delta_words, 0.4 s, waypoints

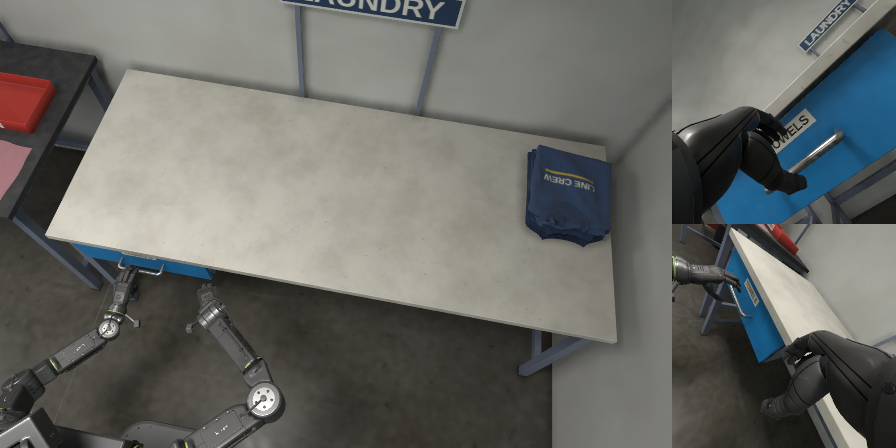R -381 1614 525, -4 100 8, -41 -9 91, 60, tips 12 3 104, 18 76 105, 4 76 105, -11 76 102, -23 77 91. L -687 1762 662, 14 58 80, -10 82 -57, 59, tips 12 -4 104, 18 -75 105, 3 -75 105, -10 -76 103, -23 -77 91. Base. Camera 2467, 2 89 45, 100 -2 0

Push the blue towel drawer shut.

R right 0 tipaway 0 close 1t500500500i500500500m500500500r500500500l500500501 L left 14 up 65 near 73 tipnear 6 tipleft 1 open 18t500509500i500492500m500492500r500492500l500493497 B500500500
